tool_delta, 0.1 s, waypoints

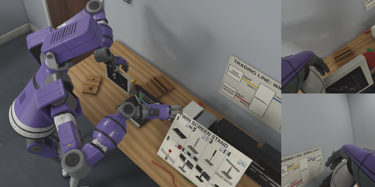R 175 1104 840, 61 58 54, 79 -41 -46, 58, tips 15 11 124, 24 83 126, 6 84 125, -10 40 66. L -74 1281 1210, 0 100 -2, -71 -2 -71, 65, tips 15 -7 125, 21 -87 126, 4 -87 125, -13 -88 122. Base. Camera 2320, 2 77 64, 100 -3 0

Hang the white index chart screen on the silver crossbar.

R500500500500499500500t500500500i500500500m500500500r500500499 L498504433500500501501t500501500i500500500m500499500r500500500 B500500500
